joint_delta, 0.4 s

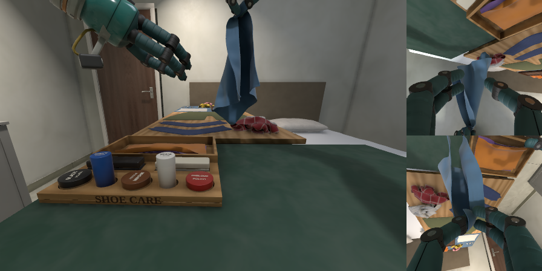R joints 125 55 -56 82 88 -91 -44, 615 -83 1180, 48 25 -84, -23 96 15, 0, tips 0 -8 145, 12 5 145, -12 6 145. L joints 111 83 -79 130 -116 29 133, 516 54 1031, 53 -68 -51, 79 61 -1, 30, tips 0 24 145, 12 -23 147, -12 -23 146. Torso joints 408. Base. Head 0 15. Camera 193 0 985, 97 0 -26, 0 -100 0

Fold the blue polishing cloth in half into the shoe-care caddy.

R508497484488497501602500t500501499i500499499m500499499 L483479523509435531573501t500500500i500500500m500499500 T501 B500500500
